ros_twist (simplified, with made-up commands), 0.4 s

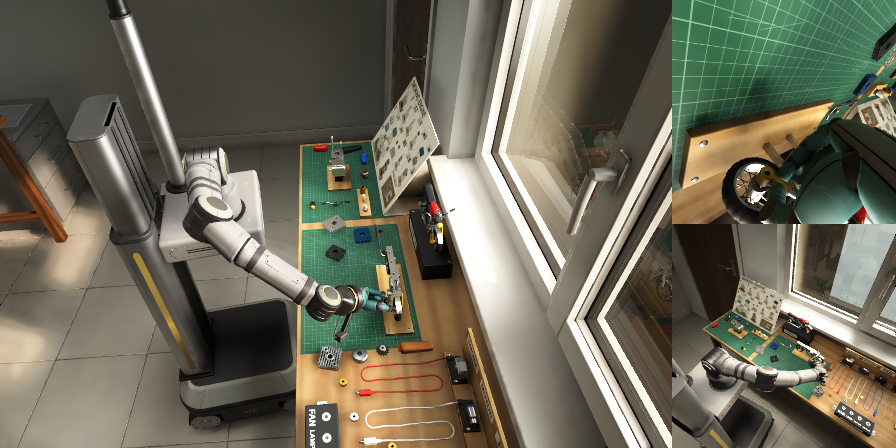R 469 -382 65, 91 -22 -34, 6 90 -42, 0, tips 15 29 90, 16 46 92, 6 37 55. Base. Camera 249 -1055 998, 10 72 -68, 98 -18 -5

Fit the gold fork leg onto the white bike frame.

twist: {linear: {x: 0.008, y: -0.002, z: -0.001}, angular: {x: 0.06, y: -0.01, z: 0.00}}
gripper: {position: 0.000}
thumb: {thumb_x: 0.000, thumb_y: 0.000, thumb_z: 0.000}
index: {index_x: 0.000, index_y: 0.000, index_z: 0.000}
middle: {middle_x: 0.000, middle_y: 0.000, middle_z: 0.000}
cmd_vel: {linear: {x: 0.000, y: 0.000}, angular: {z: 0.000}}
